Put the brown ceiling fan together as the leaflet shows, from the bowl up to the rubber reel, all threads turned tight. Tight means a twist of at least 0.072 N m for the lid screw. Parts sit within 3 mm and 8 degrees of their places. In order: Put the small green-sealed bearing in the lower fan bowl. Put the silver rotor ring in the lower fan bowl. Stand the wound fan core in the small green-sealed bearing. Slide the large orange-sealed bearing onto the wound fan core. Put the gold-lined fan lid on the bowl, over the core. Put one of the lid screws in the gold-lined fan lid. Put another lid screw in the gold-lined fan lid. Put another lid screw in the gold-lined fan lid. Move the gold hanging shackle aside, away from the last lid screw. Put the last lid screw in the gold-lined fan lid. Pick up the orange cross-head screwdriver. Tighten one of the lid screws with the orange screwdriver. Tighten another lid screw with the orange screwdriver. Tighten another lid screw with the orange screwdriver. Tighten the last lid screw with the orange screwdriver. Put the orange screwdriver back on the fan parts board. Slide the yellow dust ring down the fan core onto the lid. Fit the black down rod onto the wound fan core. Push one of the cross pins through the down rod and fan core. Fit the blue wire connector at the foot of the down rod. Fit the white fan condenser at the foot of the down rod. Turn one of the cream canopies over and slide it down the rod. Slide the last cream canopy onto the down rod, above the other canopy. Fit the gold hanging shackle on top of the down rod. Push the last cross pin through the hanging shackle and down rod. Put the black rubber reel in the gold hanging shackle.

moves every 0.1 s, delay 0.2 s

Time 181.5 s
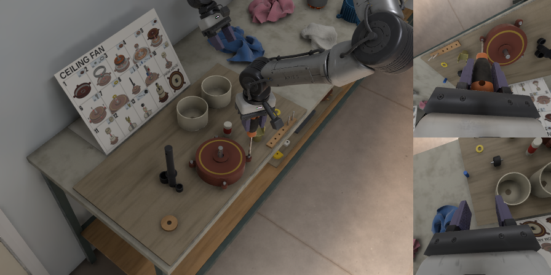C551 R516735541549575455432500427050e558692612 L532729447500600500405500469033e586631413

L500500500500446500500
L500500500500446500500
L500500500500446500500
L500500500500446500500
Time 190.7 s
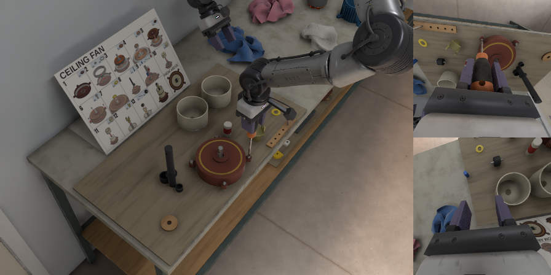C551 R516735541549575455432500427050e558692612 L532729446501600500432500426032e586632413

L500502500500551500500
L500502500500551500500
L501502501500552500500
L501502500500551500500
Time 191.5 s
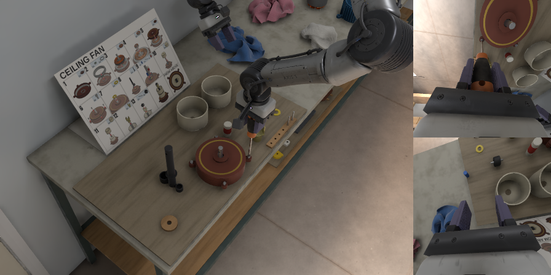C551 R516735541549575455432500427050e557692612 L532729446499600500431500572032e583629412

L500502500500550500500
L501502500500548500500
L501502500500537500500
L501502500499525500500
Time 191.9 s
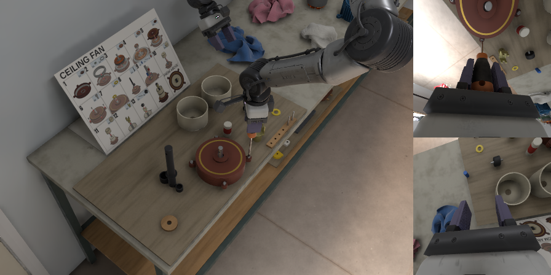C551 R516735541549575455432500427050e557692612 L531729447500600501501499600032e581628411

L501502500499514500500
hold
hold
L500500500500497500500
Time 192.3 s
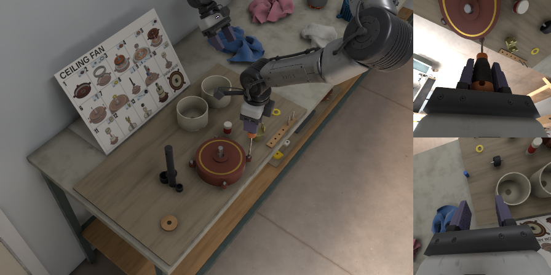C551 R516735541549575455432500427050e557692613 L532729447499600500540500592033e580627411

L500499500500493500500
L500499500500487500500
L500499500500480500500
L500499500500467500500
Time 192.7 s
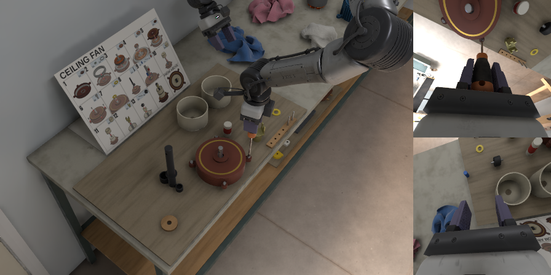C551 R516735541549575455432500427050e557692612 L532729447499600500537500593033e580627411

L500499500500454499500
L500499500500449499500
L501500500500447500500
L501500500499446500500e501501500
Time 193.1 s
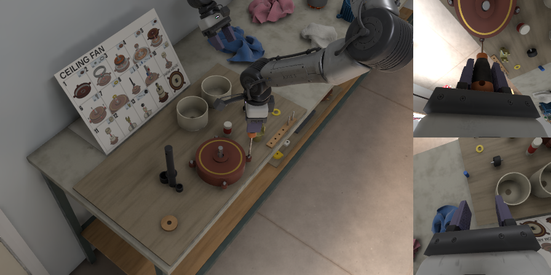C551 R516735541549575455432500427050e558692612 L532729447499600500487500599033e582628412

L500500500499446500500
L500500500500446499500
L500500500500446500500
L500500500499446500500
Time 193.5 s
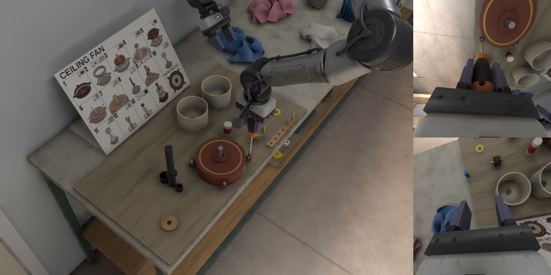C551 R516735541549575455432500427050e558692612 L532729447500600499419500558033e583629412

L500500500500446500500
L501500500500446500500
L501500500500446500500
L500500500500446500500
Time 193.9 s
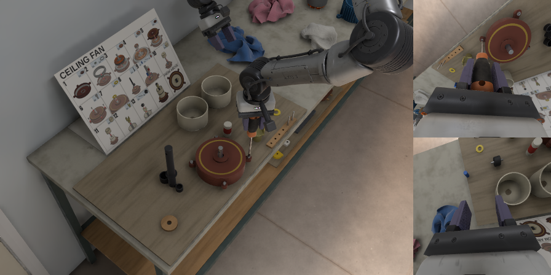C551 R516735541549575455432500427050e558692612 L532729447500600499402500479033e584631413

L500500500500446499500
L500500500500446500500
L500500500500446500500
L500500500500446500500
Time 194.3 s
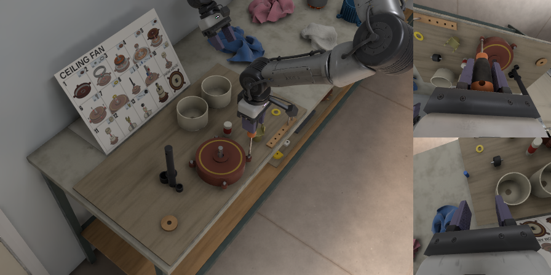C551 R516735541549575455432500427050e558692612 L532729447501600500449500414033e586632414

L500500500500446500500
L500500500500446500500e502501501
L500500500500446500500
L500500500500447500500
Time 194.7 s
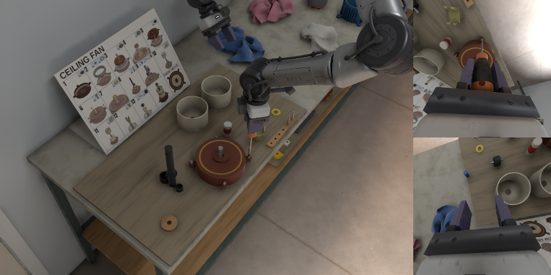C551 R516735541549575455432500427050e558692612 L532729447501600500529500404033e589634415

L500500501500451500500
L500500500500461500500
L500500500500474500500
L500501500500487500500
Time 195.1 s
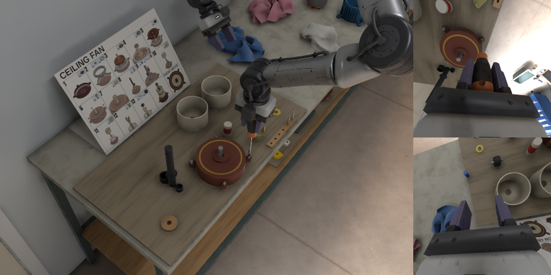C551 R516735541549574455432500427050e558692612 L532729447500600501589500454033e590635415

L500503500500497500500
L500503500500508500500
L500503500500519500500
L501503500500532500500
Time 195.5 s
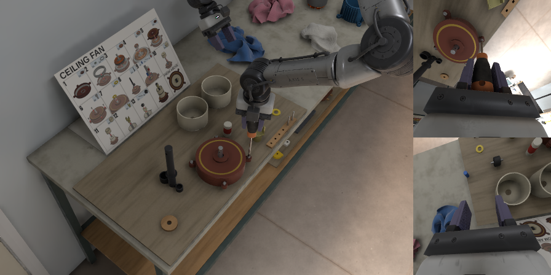C551 R516735541549575455432500427050e558692612 L532729447500600501597500477033e591636416

L501503500500543500500
L501503500500549500500
L501503500500551500500
L501503500500551500500
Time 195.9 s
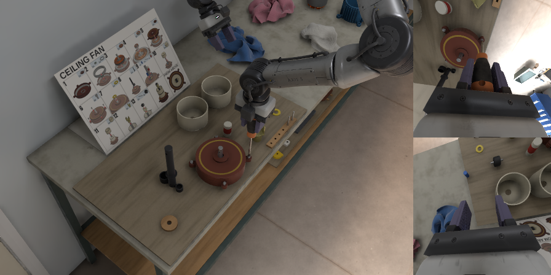C551 R516735541549574455432500427050e557692613 L532729446501600501578500437032e590635415

L500503501500552500500
L500503501500552500500
L501503500500552500500
L501503500500552500500
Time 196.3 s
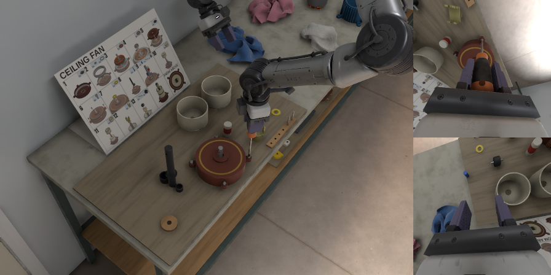C551 R516735541549574455432500427050e558692612 L532729446501600500513500401032e588633414

L501503500500552500500e493496497
L501503500500551500500
L501503500500551500500
L501503501500552500500
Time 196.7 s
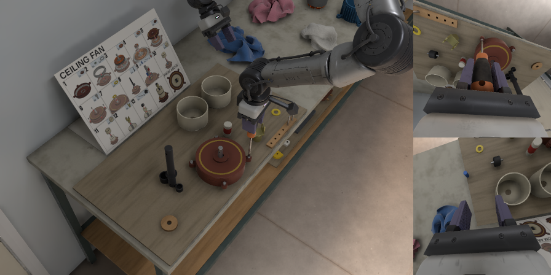C551 R516735541549575455432500427050e558692612 L532729446501600500447500415032e586632413

L501503501500552500500
L501503500500552500500
L500502500500552500500
L500502500500551500500
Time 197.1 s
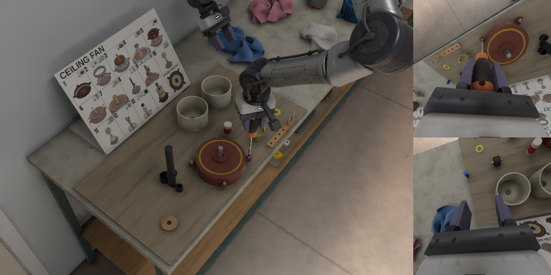C551 R516735541549575455432500427050e558692613 L532729446500600500403500475032e584631413

L501502500500551500500
L501502500500551500500
L501502500500551500500
L500502500500552500500
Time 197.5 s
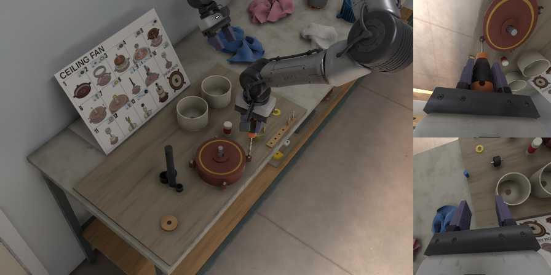C551 R516735541549575455432500427050e558692613 L532729446500600500419500558032e583629412

L500502500500552500500
L500502500500550500500
L501502500500547500500e493497499
L501502500500537500500
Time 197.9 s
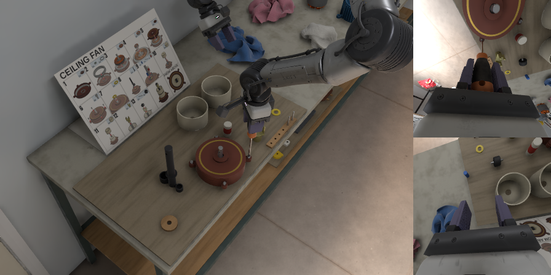C551 R516735541549575455432500427050e558692613 L532729446500600500483500599032e581628412

L501502500500525500500
L501502500499513500500
hold
L500502500
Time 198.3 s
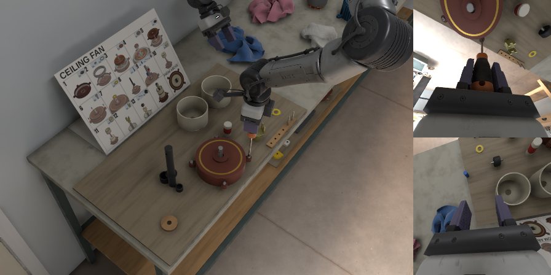C551 R516735541549574455432500427050e558692612 L532730447499600501537499593032e579627411

L500502500500501500500
hold
hold
L500500500500497500500
L500499500500493500500
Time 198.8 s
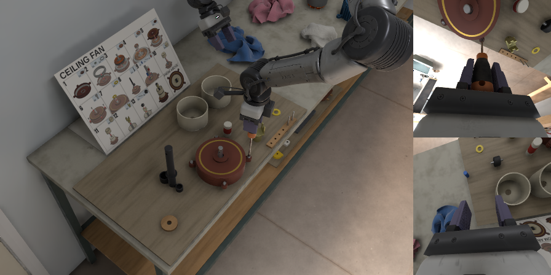C551 R516735541549575455432500427050e558692612 L532730447499600500541500591033e579627411

L500499500500487500500
L500499500500480500500
L500499500500467500500
L500499500500455500500
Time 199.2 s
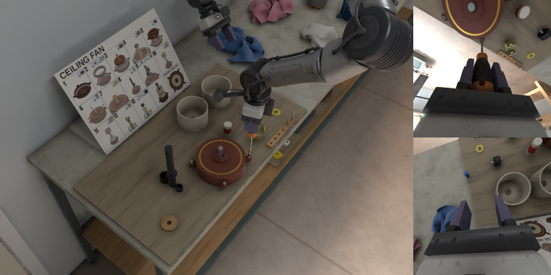C551 R516735541549575455432500427050e558692612 L532729447499600500526500597033e580627411

L501500500500449500500
L500500500499446500500
L500500500499446500500
L500500500500446500500
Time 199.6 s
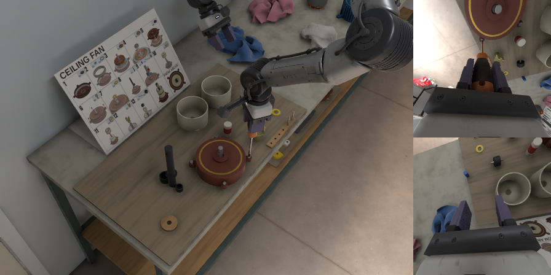C551 R516735541549575455432500427050e558692612 L532729447499600500468500595033e581628411

L500500500500446500500
L500500500500446499500
L500500500500446500500
L500500500500446500500
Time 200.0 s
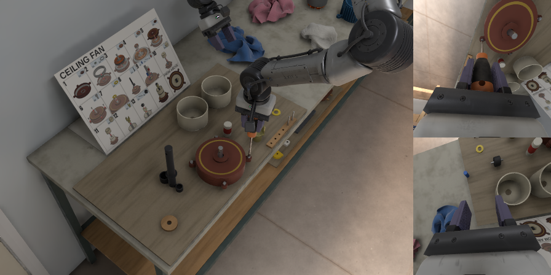C551 R516735541549574455432500427050e558692612 L532729447500600499405500531033e583630412

L500500500500446500500e501501500
L500500500500446500500
L500500500500446500500
L501500500500446500500
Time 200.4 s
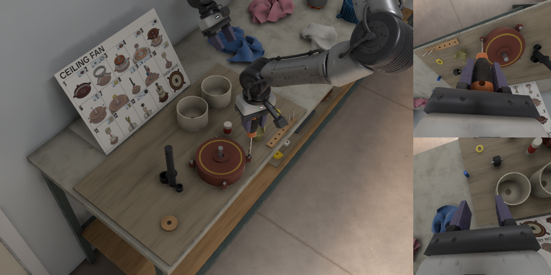C551 R516735541549575455432500427050e558692612 L532729447500600499413500450033e585631413

L501500500500446500500
L500500500500446500500
L500500500500446500500
L500500500500446500500
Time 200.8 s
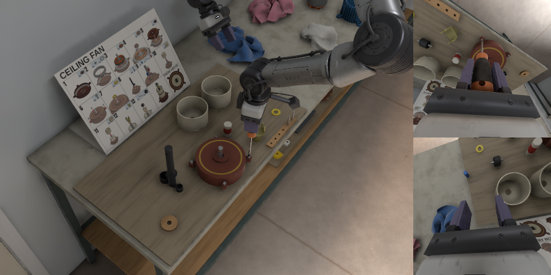C551 R516735541549575455432500427050e558692613 L532729447500600500478500403033e586632413

L500500500500446500500
L500500500500446500500
L500500500500447500500
L500500500500450500500
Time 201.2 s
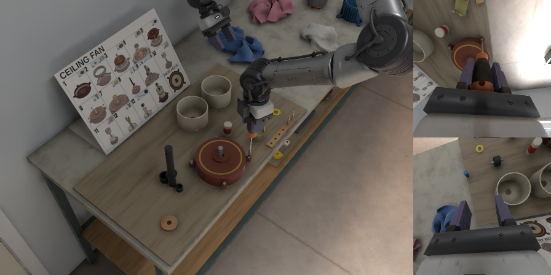C551 R516735541549575455432500427050e558692612 L532729447500600500557500418033e589634415

L500500500500461500500e501501501
L500500500500474500500
L500501500500487500500
L500503500500497500500
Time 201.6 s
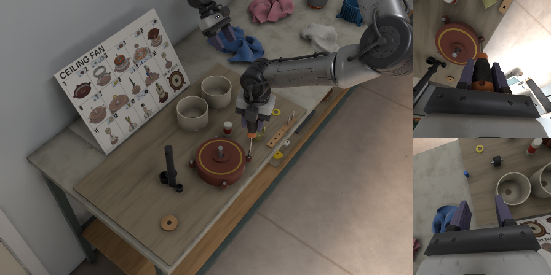C551 R516735541549575455432500427050e558692612 L532729447500600501595500470033e590635415

L500502500500508500500
L500502500500520500500
L500502500500534500500
L500502500500546500500
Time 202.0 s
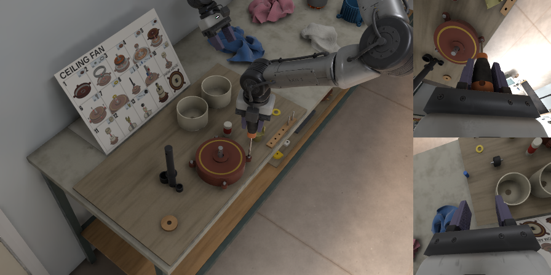C551 R516735541549574455432500427050e558692612 L532730447500600501595500468032e590635416

L500502500500552500500
L501502500500554500500
L501502500500555500500
L500502500500555500500
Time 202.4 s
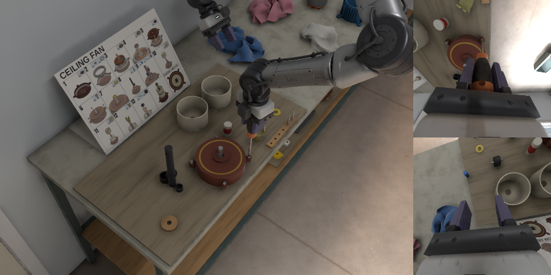C551 R516735541549575455432500427050e558692612 L532730446501600501553500415032e589634415

L500502501500555500500
L501502500500555500500
L501502500500554500500
L501502500500550500500
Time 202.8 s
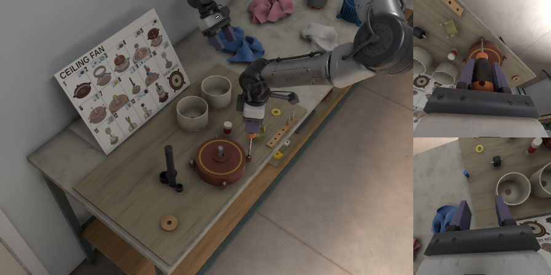C551 R516735541549575455432500427050e558692612 L532730447501600500474500403032e587633414

L500502500500540500500
L500502500500527500500
L501502500500514500500
hold
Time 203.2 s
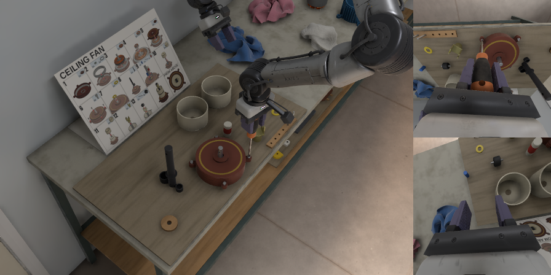C551 R516735541549574455432500427050e558692612 L532730446501600500420500440032e585632413

hold
hold
L500502501500507500500
L500502501500515500500e495499499
L500502500500525500500
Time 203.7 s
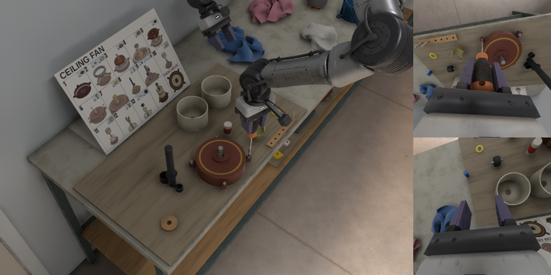C551 R516735541549575455432500427050e558692612 L532730446500600500416500446032e585631413

L501502500500533500500
L501502500500529500500
L501502500500520500500
L501502500500510500500
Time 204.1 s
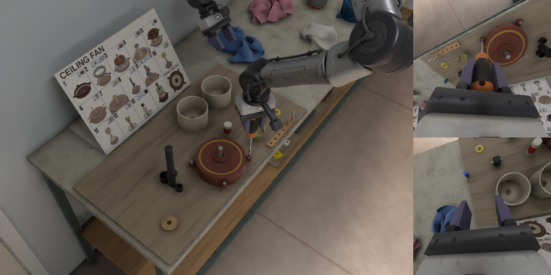C551 R516735541549575455432500427050e558692612 L532730446500600500403500477032e584631413

hold
hold
L500502500500507500500
L500502500500515500500
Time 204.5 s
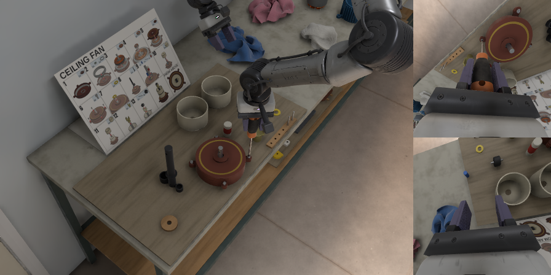C551 R516735541549574455432500427050e558692612 L532730446500600500400500495032e584630412

L500502500500525500500
L500502501500533500500
L501502501500529500500
L501502500500520500500
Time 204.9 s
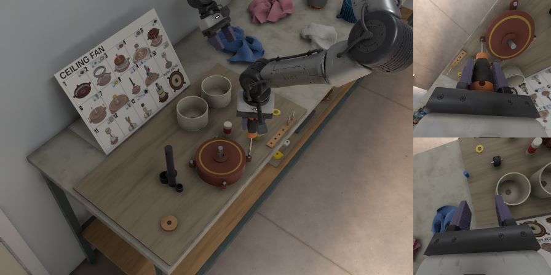C551 R516735541549574455432500427050e558692612 L532730446500600500401500516032e583630412

L501502500500510500500
hold
hold
L500502500500507500500
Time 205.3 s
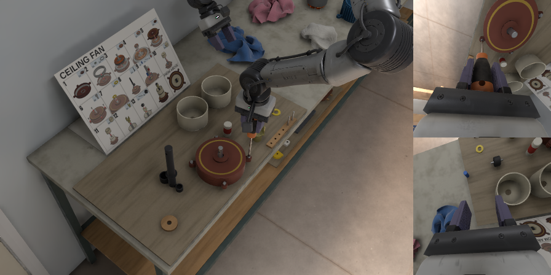C551 R516735541549575455432500427050e558692612 L532730446500600500411500545032e583629412

L500502500500515500500
L501502500500525500500
L501502500500533500500
L500502500500529500500
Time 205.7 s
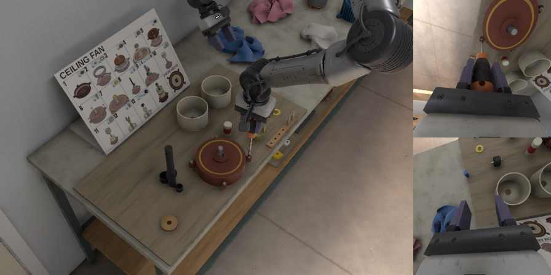C551 R516735541549574455432500427050e558692612 L532730446500600500416500555032e582629412

L500502501499519500500
L501502501499510500500
hold
hold
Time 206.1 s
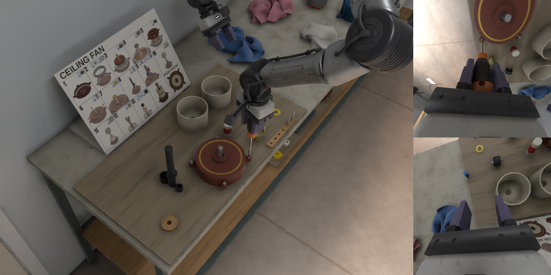C551 R516735541549575455432500427050e558692612 L532730447500600500443500582032e582629412

hold
L500502500500507500500
L500502500500515500500
L500502500500525500500
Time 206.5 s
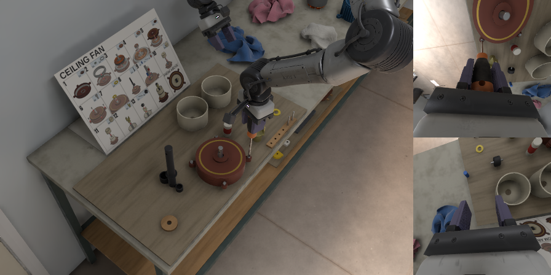C551 R516735541549575455432500427050e558692612 L532730447499600500446500584032e582629412

L500502500500533500500
L501502500500529500500
L501502500500520500500
L501502500500511500500
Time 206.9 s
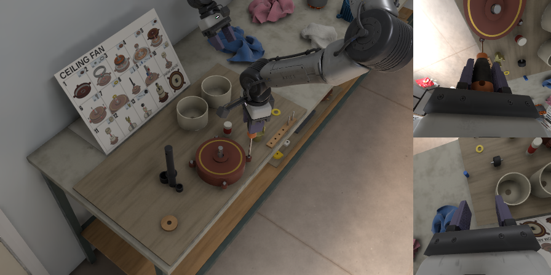C551 R516735541549575455432500427050e558692612 L532730447500600500477500597032e581628411

hold
hold
L500501500499498500500
L500500500499494500500
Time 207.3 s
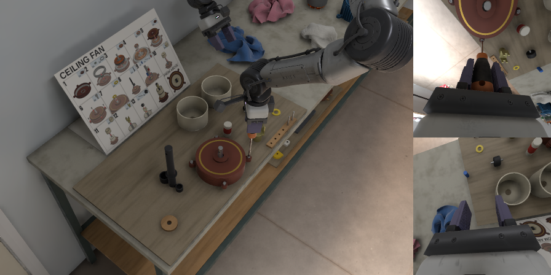C551 R516735541549575455432500427050e558692612 L532730446499600500494500600032e581628411

L500498500
L500496500500498500500
hold
hold
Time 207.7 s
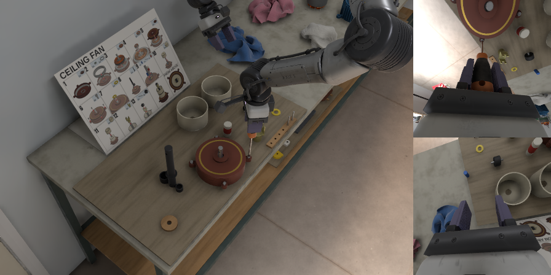C551 R516735541549575455432500427050e558692613 L532729447499600500489500599032e581628411

L500499500
hold
hold
hold
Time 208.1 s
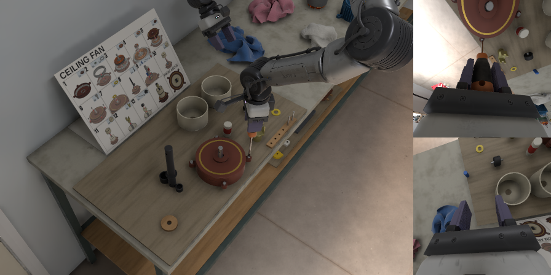C551 R516735541549575455432500427050e558692612 L532729447499600500488500599032e581627411

L500494499500497500500
L499488498500491500500
L497483496500477500500
L494482494500463500500
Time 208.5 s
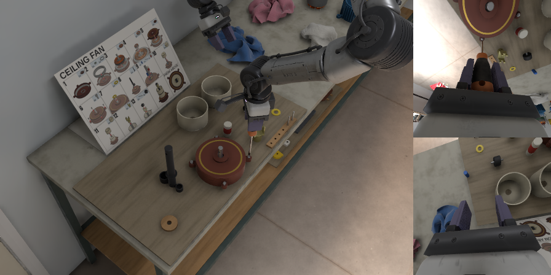C551 R516735541549575455432500427050e558692612 L532727446499600500485500599032e582627411

L493485491500455499500
L491489488500452500500
L489494486500450500500e498496499
L488498484500450500500
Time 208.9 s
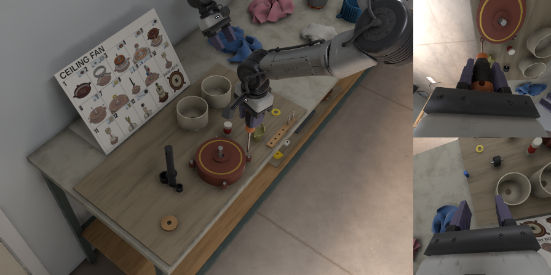C551 R516735541549574455432500427050e558692612 L529720443500600500433500574033e584623410

L486500483500451500500
L487500483500451500500
L487500483499451500500
L486500483499451500500
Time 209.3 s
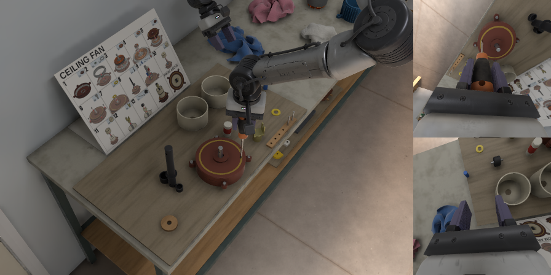C551 R516735541549575455432500427050e558692612 L523719436500600500400500508033e583622410

L486500484500451500500
L487500484500451500500
L488503484500451500500
L489506486499452500500
